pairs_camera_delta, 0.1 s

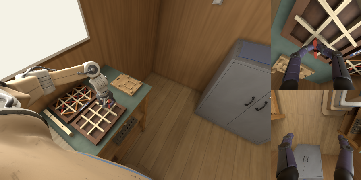R 450 275 222, 0 66 75, -85 -39 34, 126, tips 0 -74 146, 0 74 147. L -171 94 772, 1 56 83, -98 17 -10, 3, tips 0 9 145, 0 -11 146. Base. Head 31 49. Camera 692, 0 -66 -75

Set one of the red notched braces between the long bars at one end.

R: position x=+0 y=+0 z=+0 rotation rx=+0.1 ry=+0.0 rz=+0.0 | L: position x=+0 y=+4 z=+0 rotation rx=+0.1 ry=+0.0 rz=+0.0 grip=-3 thumb thumb_x=+0 thumb_y=-27 thumb_z=-17 index index_x=+0 index_y=+41 index_z=-28 | base forward=+0 left=+0 turn_left=+0.0
